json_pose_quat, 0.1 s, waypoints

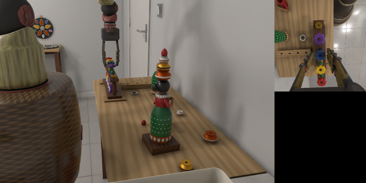R 357 538 170, 0 -1 -100, -100 0 0, 52. Camera 238 -721 450, 19 92 -34, 98 -20 1
{"arm": {"position": [0.357, 0.538, 0.170], "rotation": [0.003, 0.708, -0.706, 0.002], "gripper": 0.052}}

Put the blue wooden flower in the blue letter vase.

{"arm": {"position": [0.357, 0.539, 0.181], "rotation": [0.002, 0.707, -0.707, 0.003]}}
